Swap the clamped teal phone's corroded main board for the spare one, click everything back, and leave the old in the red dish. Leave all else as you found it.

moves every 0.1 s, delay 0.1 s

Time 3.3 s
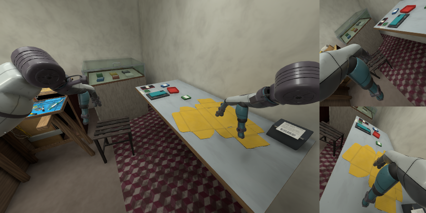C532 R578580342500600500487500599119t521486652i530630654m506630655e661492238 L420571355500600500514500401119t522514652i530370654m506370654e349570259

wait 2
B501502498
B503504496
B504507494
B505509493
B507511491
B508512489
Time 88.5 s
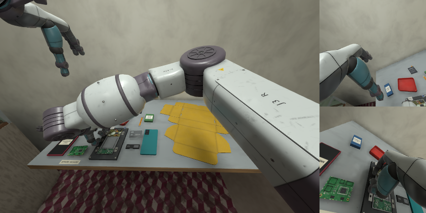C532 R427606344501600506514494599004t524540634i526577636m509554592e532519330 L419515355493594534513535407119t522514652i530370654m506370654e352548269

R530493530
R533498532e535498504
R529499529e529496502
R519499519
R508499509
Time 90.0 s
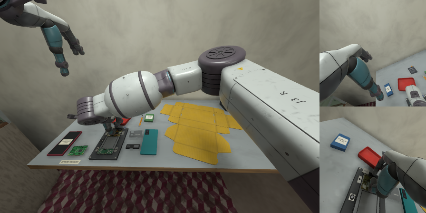C532 R439608360501600506514494599001t524543632i527574635m509554591e545521332 L419515355493594534513535407119t522514652i530370654m506370654e352548269

hold
hold
Rt500503500i500497500
Rt500505500i500495500
Rt500505500
Rt500504500i501495500
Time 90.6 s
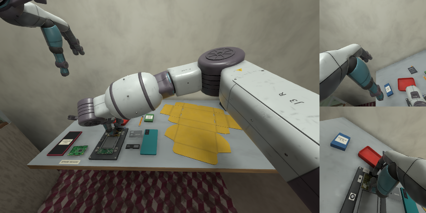C532 R439609360501600506514494599000t524544633i527572635m509554593e545521332 L419515355493594534513535407119t522514652i530370654m506370654e351548269

Rt500503500i501495500
Rt500499500i500499500
Rt500501498i500498498m500500498
Rt500502497i500498497m500499496
Rt501504498i501497498
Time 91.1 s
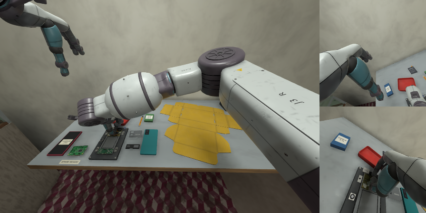C532 R439609360501600506514494599000t524546633i527569636m509554593e545521332 L419515355493594534513535407119t522514652i530370654m506370654e351548269

Rm500500496
Rm500500496
Rm500500496
R500499500m500500496
R500498500
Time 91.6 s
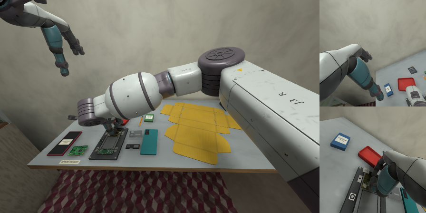C532 R439609360501600506514494599000t524546633i528569635m509554586e545521332 L419515355493594534513535407119t522514652i530370654m506370654e351548269

R500496500m500500497
R500494500
R499493496m500501498e498494499
R498494488e496492498 Le500500500
R496496478e493493498
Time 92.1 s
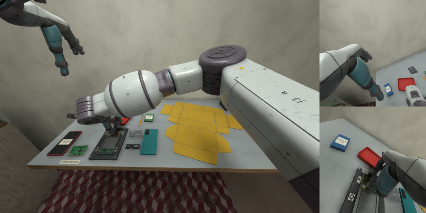C532 R439606360501600506514494599000t524546633i528569635m509554582e545519332 L419514355493594534513535407119t522514652i530370654m506370654e352548269

R494496471
R494503467
R494503472
R496505480
R497506486e492500499
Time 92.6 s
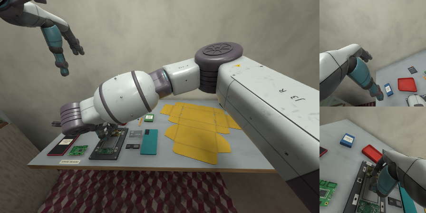C532 R436606346500600507514493599000t524546633i528569635m509555582e541518332 L419515355493594534513535407119t522514652i530370654m506370654e352548269

R499506492
R499506496
R500505499
R500503500
hold
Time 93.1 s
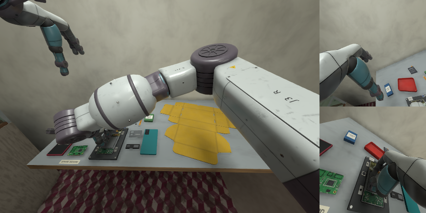C532 R435608342501600506514494599000t524546633i528569635m509555582e539519331 L419515355493594534513535407119t522514652i530370654m506370654e352548269

hold
Rt501503499i500497499m500501499
Rt500501500i500499500m500500499
Rt500499500i500501500m500499500
Rm500499501
Rt500498500i500502500
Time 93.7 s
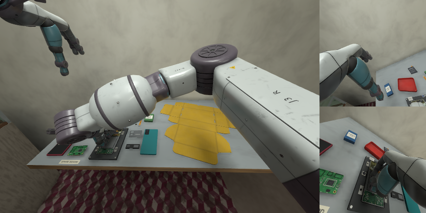C532 R435609342501600506514494599000t524546633i528569636m509555581e539519331 L419515355493594534513535407119t522514652i530370654m506370654e352548269

Rt500496500i499505500m500500505
Rm500500507
Rm500500508
Rm500500506
Rm499500504
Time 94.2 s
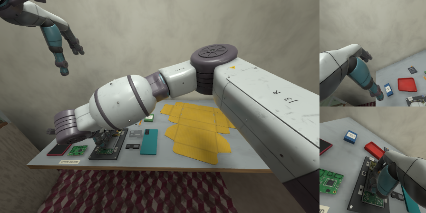C532 R435609342501600506514494599002t524542633i527574635m509554588e539519331 L419515355493594534513535407119t522514652i530370654m506370654e352548269

R500499500
R501495501m500501502
R502489503
R506486509
R512487517
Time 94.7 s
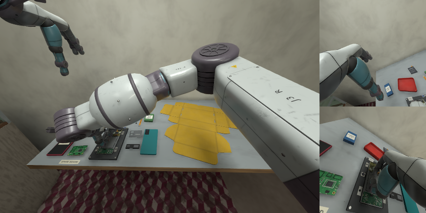C532 R436606342501600506514494599003t524541633i527575636m509554593e540518331 L419515355493594534513535407119t522514652i530370654m506370654e352548269

R519491528500499500500e525493501
R524495535e528495501
R524498534500499500500e528498501
R519500526e522501501
R510500515e512499500
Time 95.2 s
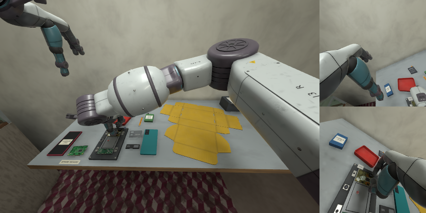C532 R445603356501600506513494599003t524541633i527575635m509555593e552516332 L419515355493594534513535407119t522514652i530370654m506370654e351548269

Re505499500
R500500500
hold
R499501500
R494505500
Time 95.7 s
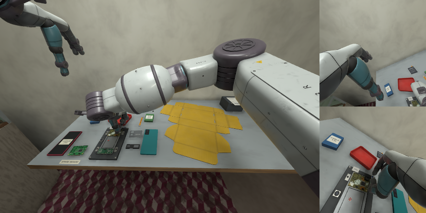C532 R448603360501600506513494599003t524541633i527575635m509555593e555516332 L419515355493594534513535407119t522514652i530370654m506370654e352548269

R490509501
R490511501500499500500
R494511501
R498509500
R500507500
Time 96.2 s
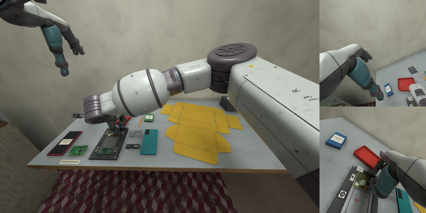C532 R444607360501600506512494599003t524541633i527575635m509555593e551519332 L419515355493594534513535407119t522514652i530370654m506370654e352548269

hold
hold
hold
Rt500502500i500498500
R500500500t500505500i501495500
hold
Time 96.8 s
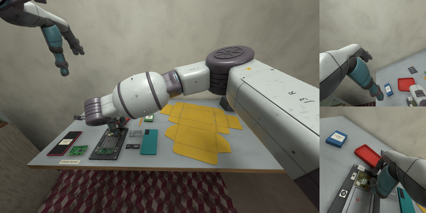C532 R444608360501600506512494599002t524542633i527574635m509555593e551520333 L419515355493594534513535407119t522514652i530370654m506370654e351548269

Rt500504500i501495500
Rt500499500i500495500
Rt500500499i500499499
Rt500502498i500498498m500499497
Rt501504498m500499496
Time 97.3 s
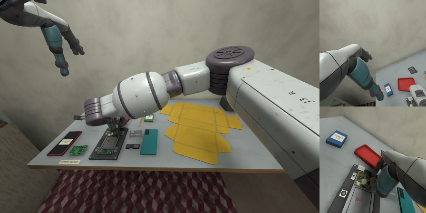C532 R444608360501600506512494599000t524544633i527568636m509555593e551520333 L419515355493594534513535407119t522514652i530370654m506370654e351548269

Ri501497499
R500498500m500500496
R500497500m500500496
R500495500t500504499i500497498m500500496e499495499
R500494498m500500496e500494499
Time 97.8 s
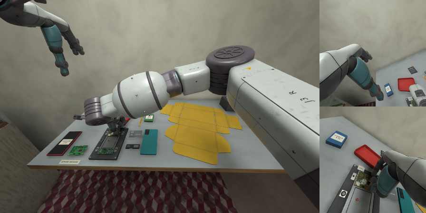C532 R444608360501600506512494599000t524545633i528569636m509554587e551520333 L419515355493594534513535407119t522514652i530370654m506370654e351548269

R499493492e497492499
R498495483m500500497
R496496474
R496500468m500501498
R496502469e490498499
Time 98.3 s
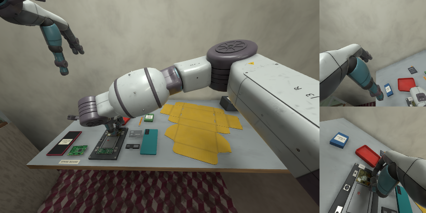C532 R443605354500600506512494599000t524545633i527569635m509554582e550517332 L419514355493594534513535407119t522514652i530370654m506370654e352548269

R497504475e490498499
R498505483499501500500
R499507489
R500507495
R500506498500500499500
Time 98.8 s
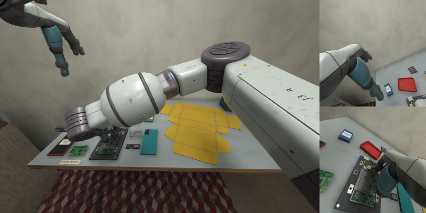C532 R442607343500600506513494599000t524545634i527569635m509555581e546518332 L419515355493594534513535407119t522514652i530370654m506370654e351548269

R500504499
hold
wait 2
Rt500502499i500498499
Rt500499500i500499500
Ri500501500
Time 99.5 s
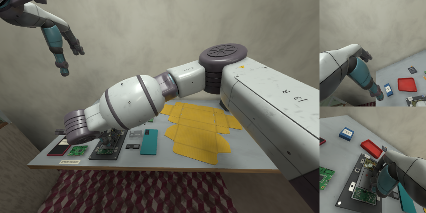C532 R442609342501600506513494599000t524545634i527569635m509555581e545519332 L419515355493594534513535407119t522514652i530370654m506370654e351548269

Rt500499500
Rt500498500i500503500m500500501
Rt500496500i499505500m500499506
Rt500498500i499505500m500500507
Rm500500508
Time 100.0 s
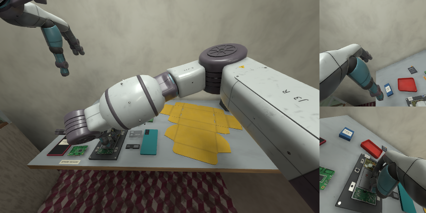C532 R442609342501600506513494599001t524542634i527573635m509554585e545519332 L419515355493594534513535407119t522514652i530370654m506370654e351548269

Rm500500506
hold
R500497501500499500500
R499493501500496500500m500500501
R499490502500492500500
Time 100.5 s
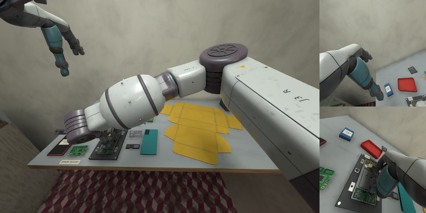C532 R442608342501600506512494599002t524542634i527575635m509554592e546519332 L419515355493594534513535407119t522514652i530370654m506370654e351548269

R500491503500486500500e517490499
R500493505499482500500
R500494506499481500500
R500496507499481500500
R499497507499481500500e522497499
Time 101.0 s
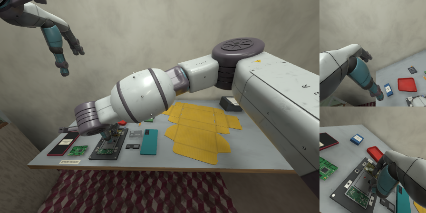C532 R441604344500600505484495599002t524542634i527575635m509554592e554515332 L419515355493594534513535407119t522514652i530370654m506370654e351548269

R499498508500481501500e522499499
R499498508500481501500e524499499
R500498508499481501500
R499499508499481500500
R499500508499481500500
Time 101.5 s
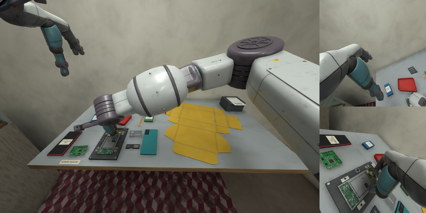C532 R441603348499600504452495588002t524542634i527575635m509554592e564515331 L419515355493594534513535407119t522514652i530370654m506370654e351548269

R499500509499481500500e517503499
R499500509499481500500e514500498 Le498498498
R499500508499481500500e513498498
R499501508499481500500e509502499
R499498509499481501500e508501499
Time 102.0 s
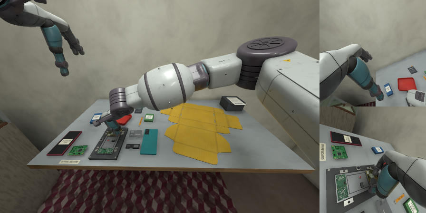C532 R440603352499600503425497566002t524542634i527575635m509554592e571515331 L419515355492594534513535407119t522514652i530370654m506370654e351547268

R499499508499481501500e506501499 Le502502502
R499500508499481500500
R499502508499481500500
R498498510499481500500
R499500508499481500500
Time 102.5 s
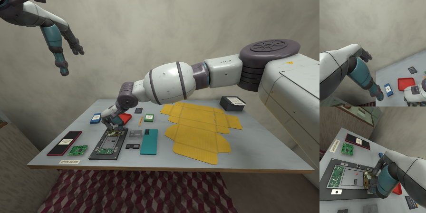C532 R439603356498600501407498536002t524542634i527575635m509554592e574516330 L419515355493594534513535407119t522514652i530370654m506370654e352548269

R499500508499481500500e499521504
R499500509500483500500
R497499512500485500500
R498501510499489500500
hold
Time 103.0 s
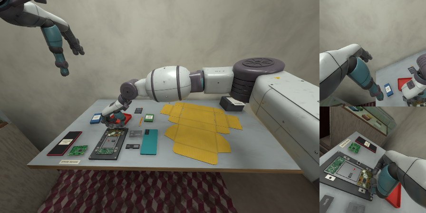C532 R438603361498600499400498507002t524542634i527575635m509554592e574527332 L419515355492594534513535407119t522514652i530370654m506370654e351548269

hold
hold
hold
hold
R500501499t501497500i500503500
